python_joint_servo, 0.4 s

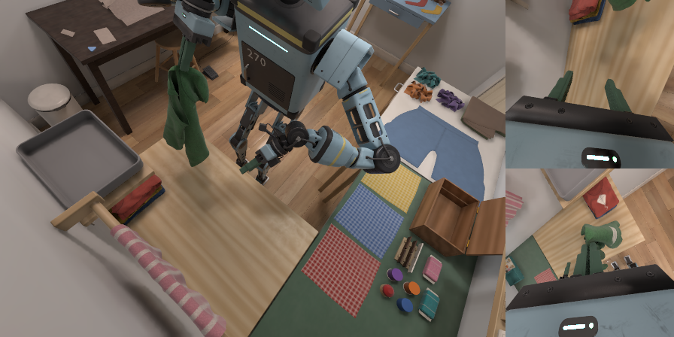R joints 122 10 -64 90 80 -114 96, 470 -18 1302, 44 1 -90, -31 -94 -16, 3. L joints 45 63 -45 139 34 -62 -28, 435 213 998, 69 -32 -66, -70 -2 -72, 60. Torso joints 487. Base. Camera 775 399 1709, -44 -21 -87, -64 75 14
right.servo_j([2.122, 0.182, -1.111, 1.577, 1.399, -1.987, 1.673])
right.gripper.move(0.003)
left.servo_j([0.791, 1.107, -0.784, 2.430, 0.595, -1.088, -0.483])
left.gripper.move(0.060)
torso.move(0.487)
base.move(0.000, 0.000, 0.000)

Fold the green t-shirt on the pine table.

right.servo_j([2.082, 0.172, -1.088, 1.570, 1.373, -2.005, 1.661])
right.gripper.move(0.005)
left.servo_j([0.775, 1.098, -0.783, 2.417, 0.600, -1.086, -0.493])
torso.move(0.488)
